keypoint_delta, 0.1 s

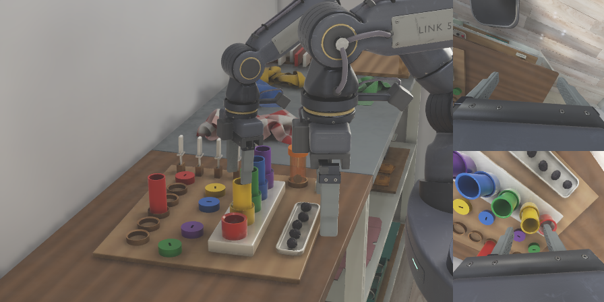R 11 608 1391, -5 100 -2, 41 0 -91, 56. L 119 433 880, 0 100 0, -7 0 -100, 110. Base. Camera 758, -1 37 93, 100 2 0

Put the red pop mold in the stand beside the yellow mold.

R469480518498501499498501499 L500500500500500500500500500 B500500500
